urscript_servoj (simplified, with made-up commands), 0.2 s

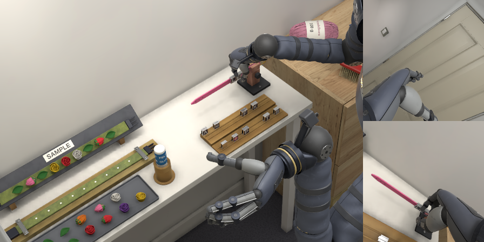R joints -5 30 -1 122 -4 -96 60, 428 -395 115, 1 -4 -100, 60 -80 4, 8, tips 16 30 125, 16 64 126, 7 43 66, -10 40 59, -22 39 54. L joints 42 26 10 137 -11 -95 107, 502 419 610, 100 -1 8, -1 -100 6, 96, tips 15 12 123, 21 -106 124, 4 -106 125, -13 -107 122, -28 -104 102. Torso joints 807. Base. Camera 466 1083 1486, 8 -68 -73, -100 -2 -9
right: servoj([-0.0818, 0.5247, -0.0094, 2.1360, -0.0742, -1.6823, 1.0512])
right: rq_move(234)
right: set_thumb([0.016, 0.030, 0.125])
right: set_index([0.016, 0.064, 0.126])
right: set_middle([0.007, 0.043, 0.066])
right: set_ring([-0.010, 0.040, 0.059])
right: set_little([-0.022, 0.039, 0.054])
left: servoj([0.7327, 0.4611, 0.1769, 2.3949, -0.1931, -1.6550, 1.8602])
left: rq_move(0)
left: set_thumb([0.015, 0.012, 0.123])
left: set_index([0.021, -0.106, 0.124])
left: set_middle([0.004, -0.106, 0.125])
left: set_ring([-0.013, -0.107, 0.122])
left: set_little([-0.028, -0.104, 0.102])
set_torso([0.807])
set_base([0.000, 0.000, 0.0000])

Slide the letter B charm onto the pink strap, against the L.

right: servoj([-0.2052, 0.5058, -0.0122, 2.2571, -0.0898, -1.7033, 1.0922])
right: set_index([0.016, 0.064, 0.125])
right: set_middle([0.007, 0.043, 0.073])
right: set_ring([-0.010, 0.041, 0.062])
right: set_little([-0.021, 0.040, 0.055])
left: servoj([0.7331, 0.4613, 0.1768, 2.3936, -0.1928, -1.6544, 1.8598])
set_base([0.000, 0.000, 0.0003])
